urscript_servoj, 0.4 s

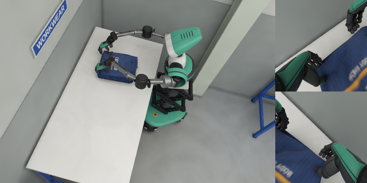R joints 96 19 -78 53 70 -67 30, 716 -98 911, -13 6 -99, 99 11 -12, 39, tips 15 20 124, 21 74 125, 4 75 125, -13 75 122, -27 77 109. L joints 108 24 -102 61 87 -58 37, 698 102 903, -13 -7 -99, -99 10 13, 40, tips 15 -20 124, 21 -74 125, 4 -74 125, -13 -75 122, -28 -77 109. Torso joints 192. Base. Camera 431 1340 2623, -4 -53 -85, -99 -12 12
servoj([1.6795, 0.3345, -1.3588, 0.9240, 1.2160, -1.1722, 0.5160]) # right
rq_move(151) # right
set_thumb([0.015, 0.020, 0.124]) # right
set_index([0.021, 0.074, 0.125]) # right
set_middle([0.004, 0.075, 0.125]) # right
set_ring([-0.013, 0.075, 0.122]) # right
set_little([-0.027, 0.077, 0.109]) # right
servoj([1.8839, 0.4137, -1.7871, 1.0709, 1.5152, -1.0046, 0.6400]) # left
rq_move(150) # left
set_thumb([0.015, -0.020, 0.124]) # left
set_index([0.021, -0.074, 0.125]) # left
set_middle([0.004, -0.074, 0.125]) # left
set_ring([-0.013, -0.075, 0.122]) # left
set_little([-0.028, -0.077, 0.109]) # left
set_torso([0.192])
set_base([0.000, 0.000, 0.0000])

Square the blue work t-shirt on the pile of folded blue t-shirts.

servoj([1.6770, 0.3276, -1.3602, 0.9116, 1.2171, -1.1788, 0.5088]) # right
rq_move(181) # right
set_thumb([0.015, 0.024, 0.124]) # right
set_index([0.021, 0.069, 0.125]) # right
set_middle([0.004, 0.070, 0.125]) # right
set_ring([-0.013, 0.069, 0.122]) # right
set_little([-0.027, 0.073, 0.109]) # right
servoj([1.8777, 0.4103, -1.7862, 1.0639, 1.5186, -1.0088, 0.6347]) # left
rq_move(227) # left
set_thumb([0.017, -0.046, 0.118]) # left
set_index([0.021, -0.062, 0.123]) # left
set_middle([0.004, -0.068, 0.124]) # left
set_ring([-0.013, -0.070, 0.122]) # left
set_little([-0.028, -0.071, 0.109]) # left
